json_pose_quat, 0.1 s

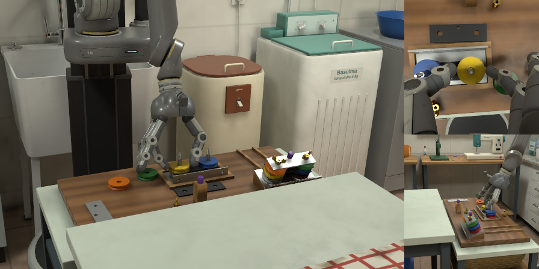R 604 160 872, 46 4 -89, 9 -100 0, 51, tips 0 -39 176, 30 101 174, 0 35 178, -30 94 176. Camera 1827 -81 1439, -90 22 -37, 23 97 3
{"arm": {"position": [0.604, 0.160, 0.872], "rotation": [0.009, -0.971, -0.043, -0.236], "gripper": 0.051, "thumb": [0.000, -0.039, 0.176], "index": [0.030, 0.101, 0.174], "middle": [0.000, 0.035, 0.178], "ring": [-0.030, 0.094, 0.176]}}

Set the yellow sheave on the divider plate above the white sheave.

{"arm": {"position": [0.604, 0.160, 0.873], "gripper": 0.054, "thumb": [0.000, -0.040, 0.176], "index": [0.030, 0.112, 0.167], "middle": [0.000, 0.036, 0.178], "ring": [-0.030, 0.109, 0.168]}}
